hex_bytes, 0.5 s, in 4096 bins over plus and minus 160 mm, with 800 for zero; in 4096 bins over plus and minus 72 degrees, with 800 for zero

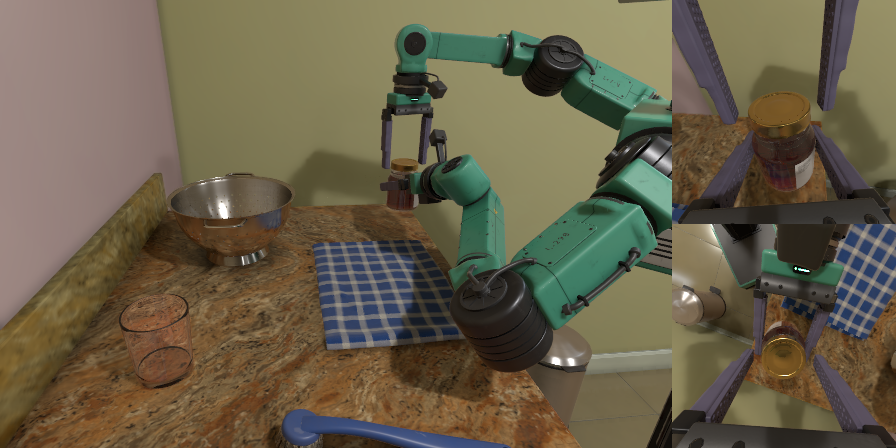R 147 236 872, 0 100 0, -91 0 -41, 79. L 146 293 881, -31 34 89, 95 0 33, 69. Camera 401, 0 40 92, 100 -1 0

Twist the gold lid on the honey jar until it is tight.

7F88048027FA7F57F665280080080080080080045E
